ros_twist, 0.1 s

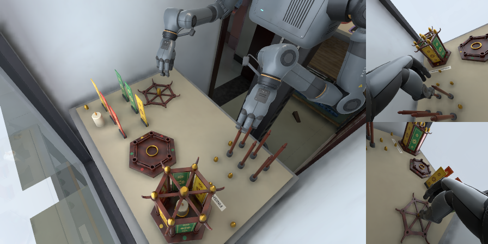R 420 -269 167, -1 1 -100, 87 50 0, 31, tips 17 23 123, 26 70 125, 6 70 124, -13 40 67. L 415 169 238, 2 0 -100, -90 -43 -2, 27, tips 17 -24 123, 25 -68 125, 6 -68 125, -13 -40 66. Base. Camera 827 353 748, -39 -47 -79, -80 60 4

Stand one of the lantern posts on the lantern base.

right_twist: {linear: {x: 0.000, y: 0.000, z: 0.000}, angular: {x: 0.00, y: 0.00, z: 0.00}}
right_gripper: {position: 0.025}
right_thumb: {thumb_x: 0.000, thumb_y: 0.048, thumb_z: -0.016}
right_index: {index_x: -0.001, index_y: -0.028, index_z: -0.012}
right_middle: {middle_x: 0.000, middle_y: -0.025, middle_z: -0.012}
right_ring: {ring_x: 0.000, ring_y: -0.010, ring_z: -0.012}
left_twist: {linear: {x: -0.008, y: -0.003, z: -0.010}, angular: {x: 0.03, y: 0.01, z: 0.05}}
left_gripper: {position: 0.026}
left_thumb: {thumb_x: 0.000, thumb_y: 0.000, thumb_z: 0.000}
left_index: {index_x: 0.000, index_y: 0.000, index_z: 0.000}
left_middle: {middle_x: 0.000, middle_y: 0.000, middle_z: 0.000}
left_ring: {ring_x: 0.000, ring_y: 0.010, ring_z: 0.008}
cmd_vel: {linear: {x: 0.000, y: 0.000}, angular: {z: 0.00}}
